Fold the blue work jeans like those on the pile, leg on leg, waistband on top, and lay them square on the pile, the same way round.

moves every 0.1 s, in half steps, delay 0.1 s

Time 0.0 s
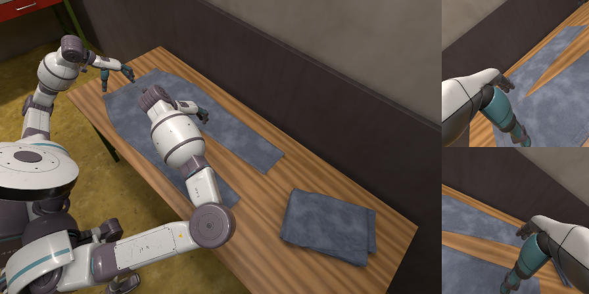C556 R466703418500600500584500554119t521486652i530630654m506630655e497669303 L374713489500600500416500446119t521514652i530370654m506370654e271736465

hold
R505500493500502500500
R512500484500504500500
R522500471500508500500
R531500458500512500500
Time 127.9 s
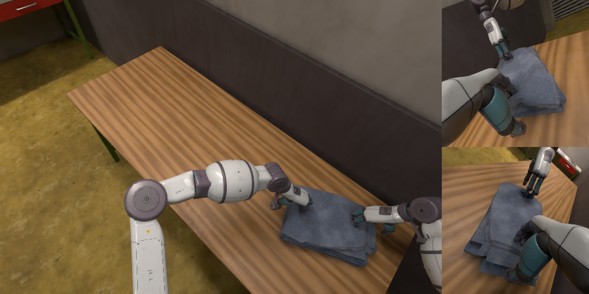C556 R657745324523597488415526546075t521510653i530605655m506605654e677706214 L578749346500600500400500505076t521490653i530394655m506393654e447669319

R527502490 L490502503i499501500
R527502492 L490502503
R527502492 L490502503m500504500
R529502490i500495500 L491502505i500502500
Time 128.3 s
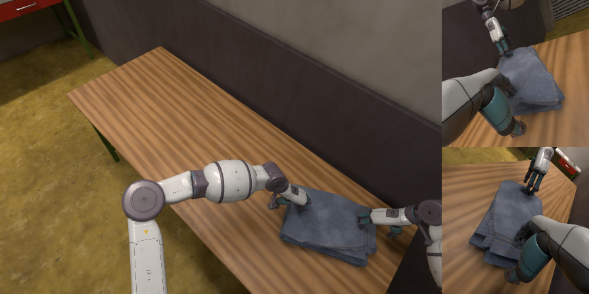C556 R663745322522597488415525546079t521510653i530612654m506606654e678707212 L576749347501600500400501506078t522490653i529393655m506389655e445670318

R531502490i500491500 L489502506500500502500m500508500
R533502490i500487501e505492489 L487502506m500511499
R535502487i499482501 L487502506i501503499m499514498
R531500488i499482501 L489500506m499515498
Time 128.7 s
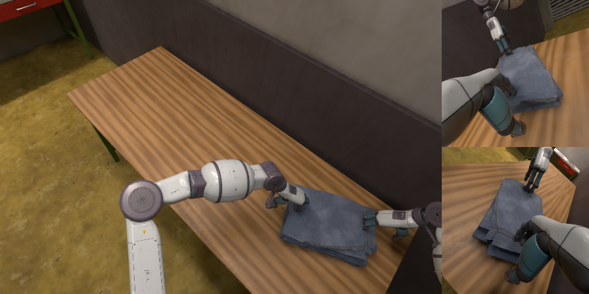C556 R668745321521597489415524546080t521510653i531616654m506606654e678707210 L574749347501600500400501506079t521490653i529394655m507386655e444670318

R531502490i498478500 L487502506m499518498
R518500496i500499500 L492500503m499510499
R510500497i500506500 L494502503
Ri500508500 Li500498500m499505499
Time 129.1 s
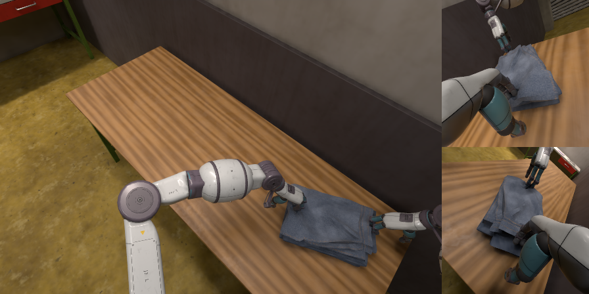C556 R673745319522597488415525546072t521510653i530599654m506606654e679706208 L573749348500600500400500506071t521490653i530397654m506399654e443670318

R502500500 Lm500503499
Li500497501
Lm500502500
Li500497501m500502500
R498498500 L500498500m500501500
R498490500 L502490500m500501500
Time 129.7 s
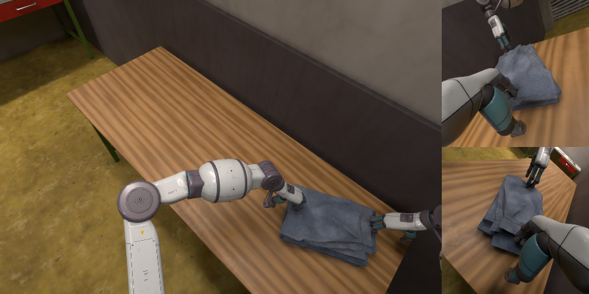C556 R673745319523597488415526546075t521510653i530605654m506606654e679706208 L572749348500600500400500506073t521490653i530395655m506397654e442670318

R498480500 L504480499i501498500m500501500
R496470499 L504468499m500501500
R492466497 L504460498
R486466498 L500456500i500500499m500500499
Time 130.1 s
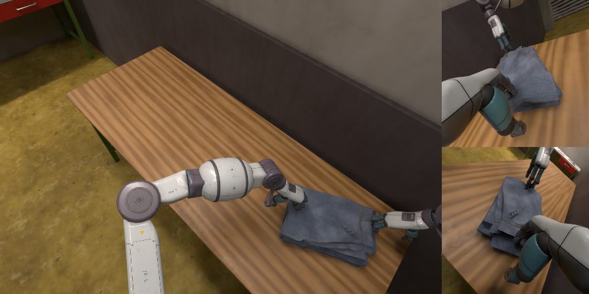C556 R673741318523597488415526546075t521510653i530605654m506606654e679705209 L573746348500600500400500506074t521490653i530394655m506396655e443668317

R480468499 L494458501
R473470497e500482500 L490458503i499501500
R467474496 L488458504m500501500
R471478496 L486466504m500500501
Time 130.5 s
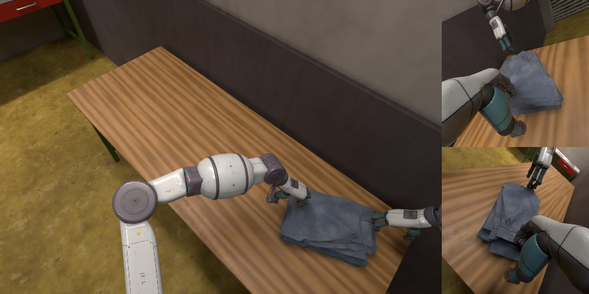C556 R668734318523597488415526546075t521510653i530605654m506606654e679701209 L572735348500600500400500506074t521489653i530394655m506396654e441664315

R477486497 L488476504m500499501
R488494500 L494488503
L500496500
R500500500
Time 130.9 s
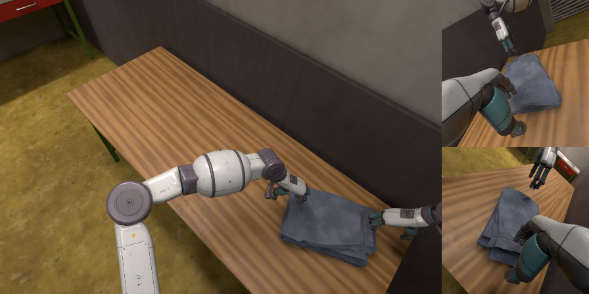C556 R664731317523597488415526546075t521510653i530605654m506606654e679701209 L570731349500600500400500505074t521490653i530394655m506395655e439663315

hold
hold
R494504503
R487508506
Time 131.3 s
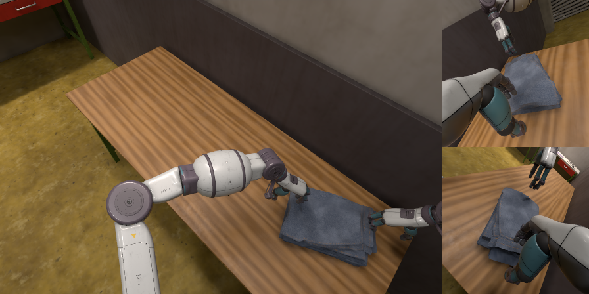C556 R663731317523597488415526546075t521510653i530605654m506606654e679701209 L570730349500600500400500505074t521490653i530394655m506395655e440663315

R477514511
R471518512
R473524512
R477528511
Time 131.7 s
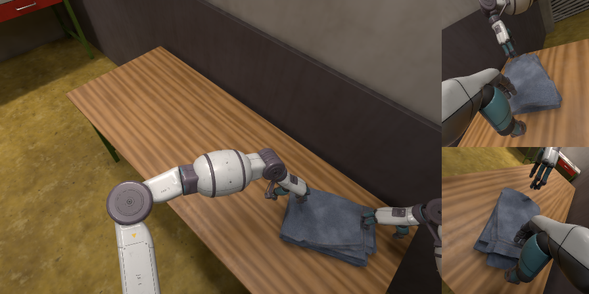C556 R658734319523597488415526546075t521510653i530605654m506606654e678702211 L570731349500600500400500505074t521490653i530394655m506395655e440663315

R483530508
R489532506e500510500
R491534505e500506502
R493534505
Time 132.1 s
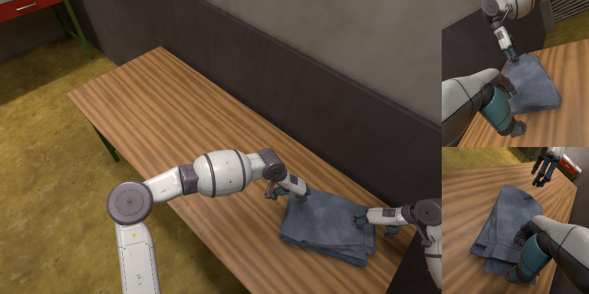C556 R655741321523597488415526546075t521510653i530605654m506606654e678705212 L570731349500600500400500505074t521490653i530394655m506395655e440663315

R497530504
R498524502
R500516500
hold
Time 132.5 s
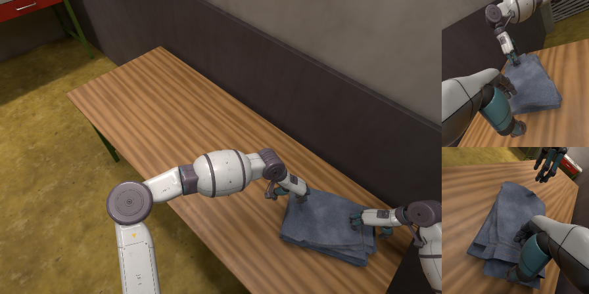C556 R654747322523597488415526546074t521510653i530605654m506605654e678708212 L570730349500600500400500505074t521490653i530394655m506395655e439663315

hold
R500504500
R500506500m500501500
R500506500i500501501
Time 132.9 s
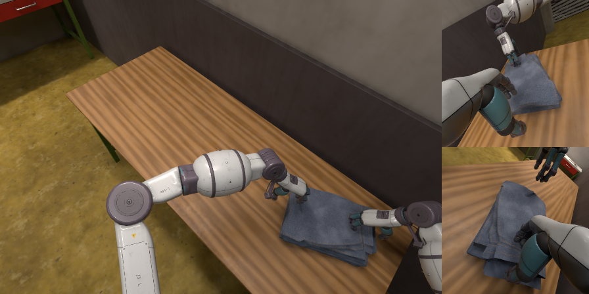C556 R654748322523597488415525546074t521510653i530605654m506605654e678708211 L570730349500600500400500505074t521490653i530394655m506395655e439663315

hold
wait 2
R504504499
R508504497i501502500m500502501
R512502496
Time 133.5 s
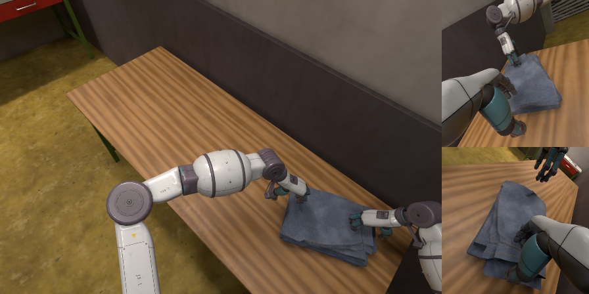C556 R654748322522597488415525546075t521510653i530605655m506605654e678708211 L570730349500600500400500505074t521490653i530394655m506395655e439663315

R514504496i501501499
R517504494i500500499
R519504493i500499499m500498500
R519504493i500498500
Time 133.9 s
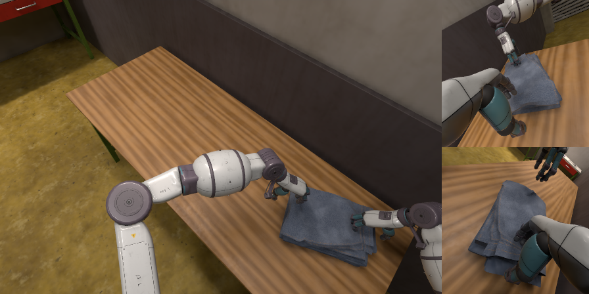C556 R657748321522597489415525546078t521510653i530608654m506609655e678708210 L570730349500600500400500505074t521490653i530394655m506395655e439663315

R517506494m500497499
R516504496i499497500m500497499
R512504496m500497500
Ri499496500
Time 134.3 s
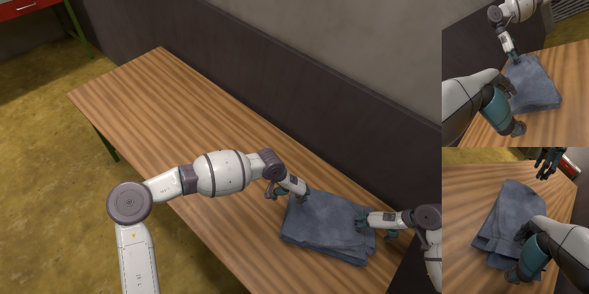C556 R659748320522597489415525546077t521510653i530608654m506606654e679708209 L570730349500600500400500505074t521490653i530394655m506395655e439663315

Ri500496501
Ri500496501m499498500
Ri500496501
Ri500496500
R504498499t500496500i500501500m500503500 L500498500t500503500i500497500m500496500
R504488499t500493500i500505500m500508500 L496496499500496500500t500507500i500494500m500493500
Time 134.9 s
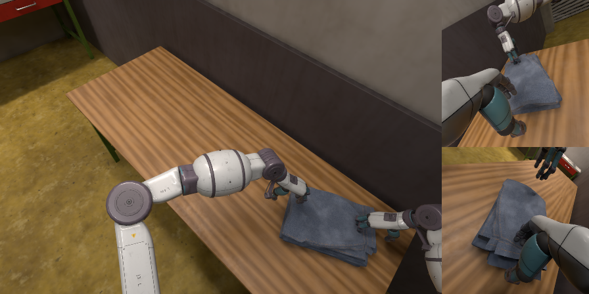C556 R660748320522597489415525546075t521510653i530606655m505605654e679708209 L570730349500600500400500505074t521490653i530394655m506395655e439663315

R502476500t500490500i500510500m500513500 L490490497500494500500t500510500i500491500m500490500
R500462500t500489500i500513500m500516500e499476504 L485486496500492500500t500511500i500489500m500489500
R502452498500504500500t500489500i500513499m500515499 L481482494500488500500t500511500i500489500m500489500
R505450493502512504500t500489500i500509500m501510500 L479478491500484500500t500510500i500490500m500489500
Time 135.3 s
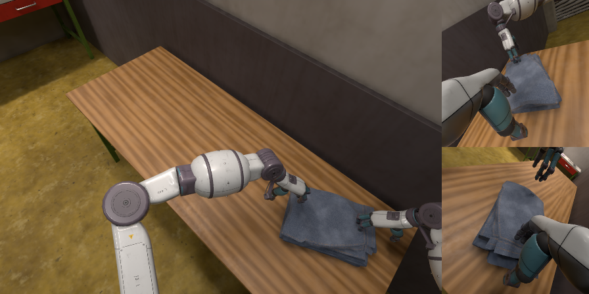C556 R661741320522597488415525546102t521498653i530619655m505621655e679704209 L568728348500600500400500500098t521501653i530383655m506383655e436660312

R514454486505518507500t500490499i500509499m501507500 L476478487500484500500t500510499i500493500m500489500
R523456479507520509500 L476476487500484500500t500507499i500494499
R530460470507522509500m500502500 L474478485500484500500i500496499
R534464465507522509500 L476480483500482500500
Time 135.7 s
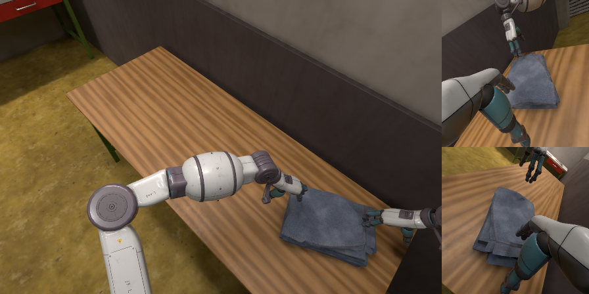C556 R664731316516598489421519558119t521487652i530628654m506630654e682703202 L562723346500600500401500488119t521513652i530373654m506370655e429654308

R535466461507522509500e518492439 L474482483500482500500
R535470457507522509500e518492435 L473482481500484500500
R535470455507522509500 L473482479500484502500
R531470456505524505500 L475484477500484502500
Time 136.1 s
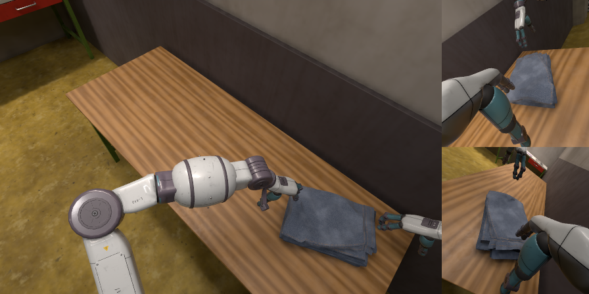C556 R670725309509599493430511570119t521486652i530628654m506630654e685702192 L557720342501600500403501476119t521513652i530372654m506370655e424650303

R526470454504524503500 L475482477500482500500
R522472449504524503500 L473484475500482500500
R519472445504524503500 L474486473500484500500
R518474439504524503500 L476486469500484502500
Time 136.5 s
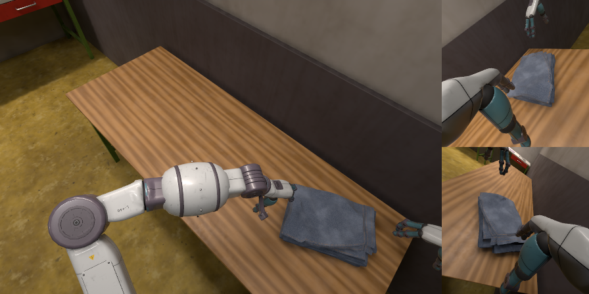C556 R676718297504600496445506584119t521486652i530628654m506630654e687701173 L551716336501600500408501462119t521513652i530372654m506370655e417644295

R516476435504524503500 L476488469500484502500
R514478434504524503500 L476488469500484500500
R510480438502520502500e498490422 L476490471498484500500
R507484447502518502500 L480492472498486502500
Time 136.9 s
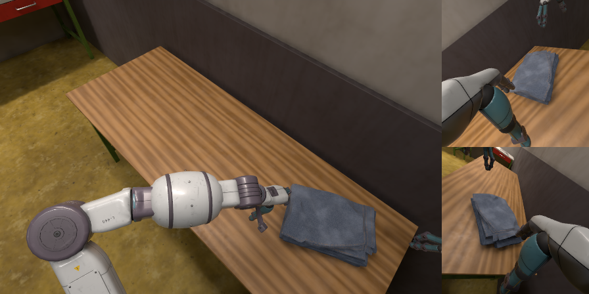C556 R679713285501600499460502592119t521486652i530628654m506630654e688701160 L546713330501600500412501452119t521513652i530372654m506370655e413640290

R507488457502514502500 L485496480500490502500
R506492467502510502500 L490496485500494502500
R503498479500506502500 L493498491
L498500496500498500500
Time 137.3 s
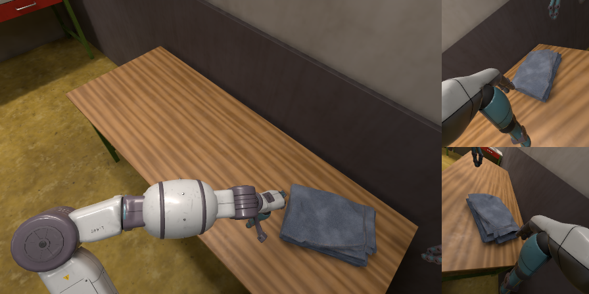C556 R680710275500600501470500595119t521486652i530628654m506630654e687700148 L543712326500600500416500445119t521513652i530372654m506370655e410639286

R500500500
hold
hold
hold
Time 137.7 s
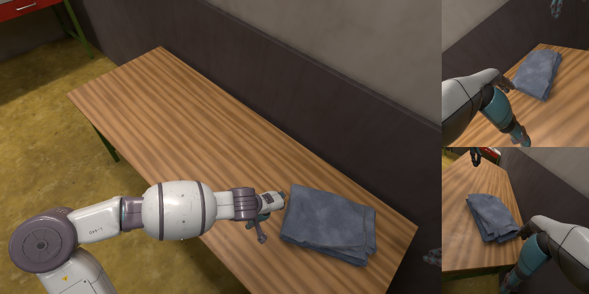C556 R680710274500600500471500596119t521486652i530628654m506630654e687700147 L542712325500600500417500444119t521513652i530372654m506370655e409638286

hold
hold
hold
hold
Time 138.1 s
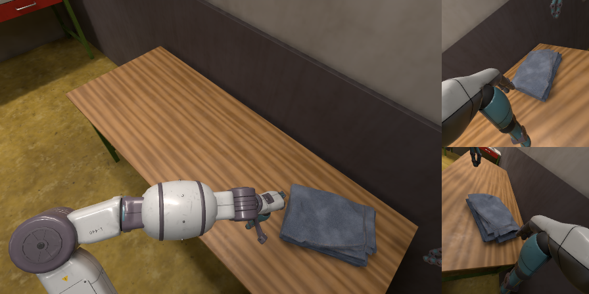C556 R680710274500600500471500596119t521486652i530628654m506630654e687700147 L542712325500600500417500444119t521513652i530372654m506370655e410638286

hold
hold
hold
hold
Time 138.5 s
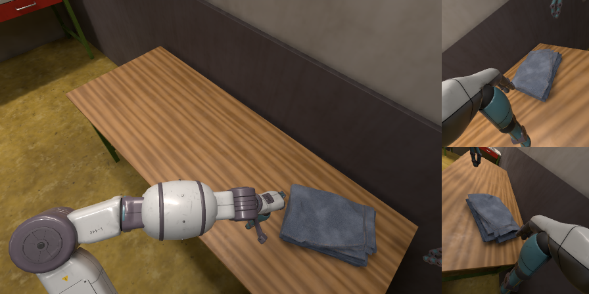C556 R680710274500600500471500596119t521486652i530628654m506630654e687700147 L542712325500600500417500444119t521513652i530372654m506370655e410638286

done
